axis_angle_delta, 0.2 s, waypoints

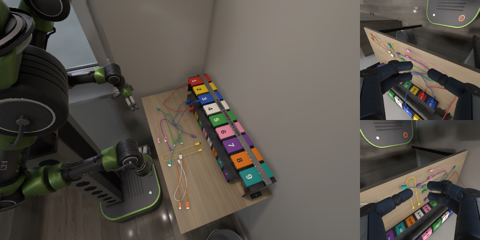R 230 -157 145, 24 53 -81, -1 84 54, 25, tips 0 -21 130, 12 21 131, -12 21 131. L 229 158 142, 24 -53 -82, 0 84 -54, 25, tips 0 22 130, 12 -20 130, -12 -21 131. Base. Camera 256 -504 910, 20 54 -82, 94 -33 1

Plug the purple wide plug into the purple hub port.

right position: 2.4 1.0 -0.6; rotation: -0.61 0.36 -0.71 4.2; gripper: 2.5; thumb: 0.0 0.0 0.0; index: 0.0 0.0 0.0; middle: 0.0 0.0 0.0
left position: 0.0 0.0 0.0; gripper: 2.5; thumb: 0.0 0.0 0.0; index: 0.0 0.0 0.0; middle: 0.0 0.0 0.0
base: 0.0 0.0 0.0
